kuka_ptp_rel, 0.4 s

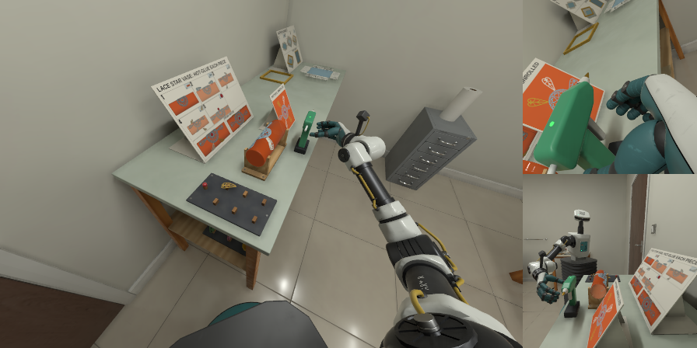R joints 28 50 92 49 -35 80, 658 -477 113, 72 60 -34, 63 -78 -4, 74, tips 15 2 124, 21 91 126, 4 91 125, -12 93 122, -27 93 108. Torso joints 193. Base. Camera 165 -35 502, 62 -27 -74, -34 -94 6

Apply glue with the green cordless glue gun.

PTP_REL {A1 0.91, A2 -1.42, A3 -0.41, A4 -1.63, A5 -0.69, A6 0.30}
GRIP(74.0)
